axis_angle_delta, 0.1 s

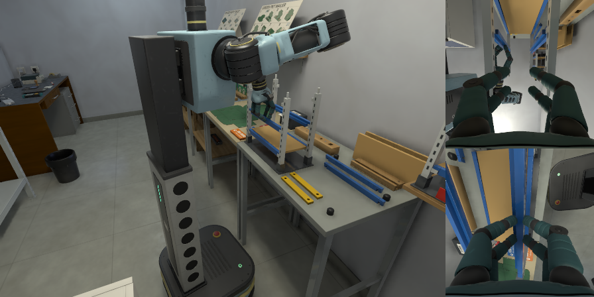R 342 -13 981, 22 -4 -97, -96 16 -22, 5, tips 19 -10 130, 19 11 130, -19 11 130, -19 -11 131. L 449 180 1077, -17 -92 -34, 98 -18 0, 30, tips 18 23 131, 19 -23 131, -19 -23 131, -19 23 131. Base. Camera -312 -763 1350, 44 76 -47, 86 -52 -3

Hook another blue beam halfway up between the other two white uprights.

right position: 0.0 -0.1 -0.2; rotation: -0.88 0.35 0.33 0.2; gripper: 0.0; thumb: 0.0 -0.2 0.0; index: 0.0 0.1 0.0; middle: 0.0 0.1 0.0; ring: 0.0 -0.1 0.1
left position: 0.0 0.0 0.0; gripper: 3.0; index: 0.0 0.0 0.0; middle: 0.0 0.0 0.0; ring: 0.0 0.0 0.0
base: 0.0 0.0 0.0
